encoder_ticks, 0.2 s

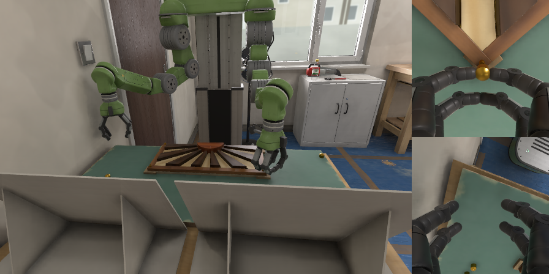R joints 31 -24 85 52 119 149 -23, 420 -397 94, 0 1 -100, -37 93 1, 58, tips 18 -37 146, 18 37 147, -18 36 146, -18 -37 147. L joints 2 17 41 49 128 138 81, 597 215 53, 0 0 -100, -71 70 0, 11, tips 18 16 130, 18 -11 131, -18 -6 128, -18 6 128. Torso joints 697. Base. Camera 1261 111 472, -90 -14 -41, -13 99 -4
2399,1780,3013,2637,3406,3744,1784,58,18,-37,146,18,37,147,-18,36,146,-18,-37,147,2071,2247,2518,2607,3503,3613,2970,11,18,16,130,18,-11,131,-18,-6,128,-18,6,128,697,0,0,2048

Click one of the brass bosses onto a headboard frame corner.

2399,1780,3013,2637,3406,3743,1784,58,18,-37,147,18,36,147,-18,36,147,-18,-37,147,2067,2243,2506,2615,3513,3598,2979,0,18,9,126,18,1,124,-18,2,124,-18,-2,124,697,0,0,2048
